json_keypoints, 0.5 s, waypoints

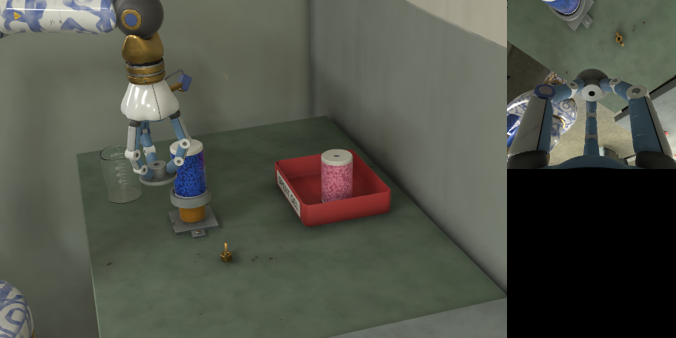R 453 162 194, 0 -1 -100, 42 -91 0, 27, tips 0 -21 146, 18 12 146, -20 11 146. Camera 600 -927 706, 1 90 -44, 100 -4 -5
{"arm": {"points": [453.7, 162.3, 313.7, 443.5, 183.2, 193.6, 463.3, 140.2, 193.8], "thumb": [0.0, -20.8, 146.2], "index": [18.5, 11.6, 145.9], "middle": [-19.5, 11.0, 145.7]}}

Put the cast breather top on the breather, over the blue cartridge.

{"arm": {"points": [479.2, 257.6, 364.0, 467.2, 268.7, 244.0, 489.4, 244.5, 244.0], "thumb": [0.0, -7.3, 140.2], "index": [2.1, 1.2, 137.0], "middle": [-2.5, 2.1, 137.7]}}
